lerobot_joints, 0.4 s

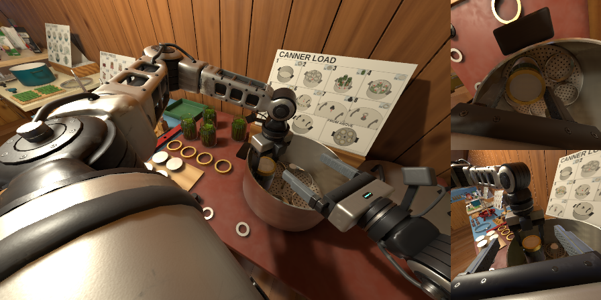R joints 57 36 -77 123 -141 20 25, 373 98 254, 26 95 -17, 96 -27 0, 105. L joints 94 53 -104 113 88 -79 -44, 405 217 140, 0 0 -100, 97 -24 0, 72. Torso joints 423. Base. Head 49 45. Camera 94 62 519, 47 53 -70, 75 -66 0
{"right_j1.pos": 56.5, "right_j2.pos": 36.0, "right_j3.pos": -77.3, "right_j4.pos": 123.4, "right_j5.pos": -141.2, "right_j6.pos": 19.5, "right_j7.pos": 24.5, "right_grip.pos": 96, "left_j1.pos": 93.9, "left_j2.pos": 53.4, "left_j3.pos": -104.1, "left_j4.pos": 112.7, "left_j5.pos": 87.8, "left_j6.pos": -79.0, "left_j7.pos": -44.5, "left_grip.pos": 66, "t1.pos": 422.7, "forward.pos": 0.0, "left.pos": 0.0, "turn_left.pos": 0.0, "pan.pos": 48.8, "tilt.pos": 44.7}

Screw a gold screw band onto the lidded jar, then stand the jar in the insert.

{"right_j1.pos": 56.5, "right_j2.pos": 36.0, "right_j3.pos": -77.3, "right_j4.pos": 123.4, "right_j5.pos": -141.3, "right_j6.pos": 19.5, "right_j7.pos": 24.5, "right_grip.pos": 96, "left_j1.pos": 93.9, "left_j2.pos": 53.7, "left_j3.pos": -104.0, "left_j4.pos": 112.5, "left_j5.pos": 88.1, "left_j6.pos": -79.2, "left_j7.pos": -45.0, "left_grip.pos": 57, "t1.pos": 422.8, "forward.pos": 0.0, "left.pos": 0.1, "turn_left.pos": 0.0, "pan.pos": 48.7, "tilt.pos": 44.7}
